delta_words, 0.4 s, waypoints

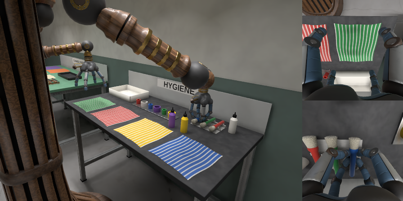R 326 494 1085, 0 100 0, 3 0 100, 25, tips 0 -21 179, 24 4 178, 3 24 178, -20 -3 177. L -450 360 1361, 0 100 0, -100 0 1, 195, tips 0 110 179, 110 0 179, 0 -110 179, -110 0 179. Base. Camera 529, 1 33 94, 100 -2 0

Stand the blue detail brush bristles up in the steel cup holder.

R up 2 away 1 tipaway 0 close 15t500510495i486491493m495487494r510507495 L right 1 up 1 near 1 B500500500
